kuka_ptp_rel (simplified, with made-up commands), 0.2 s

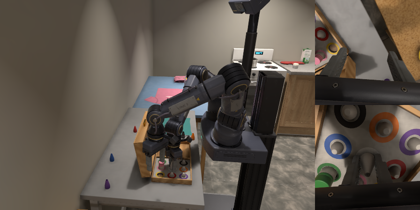R joints -60 79 -6 70 -6 48 33, 333 256 33, 0 0 -100, -50 87 0, 23. L joints 63 25 44 99 -42 62 -37, 400 441 181, 0 1 -100, 57 82 0, 70. Torso joints 579. Base. Camera 311 1249 783, 9 -92 -38, -99 -10 0

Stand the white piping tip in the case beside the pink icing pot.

R: PTP_REL {A1 0.10, A2 0.16, A3 -0.01, A4 -0.16, A5 -0.02, A6 -0.02, A7 -0.07}
R: GRIP(18.5)
